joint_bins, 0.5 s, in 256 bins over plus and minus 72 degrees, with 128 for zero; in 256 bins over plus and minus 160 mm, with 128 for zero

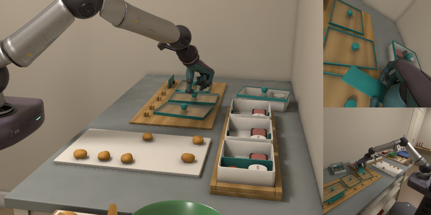R joints -9 53 40 69 -24 33 -16, 594 403 923, 0 0 -100, 51 86 0, 21, tips 17 22 107, 17 72 107, 6 44 63, -10 42 57, -22 42 51. Torso joints 631. Base. Camera 800 -1045 1322, -21 93 -30, 97 22 0

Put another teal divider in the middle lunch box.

128 121 116 131 129 125 146 16 128 128 128 128 128 128 128 128 128 128 128 128 128 128 128 128 128 128 128
